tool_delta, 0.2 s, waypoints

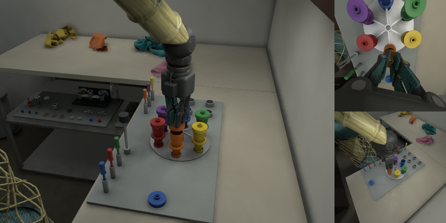R 28 468 718, -1 100 -1, 84 0 -54, 11. Camera 627, 0 53 85, 100 0 0

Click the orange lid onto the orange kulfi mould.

R504498509500501500489
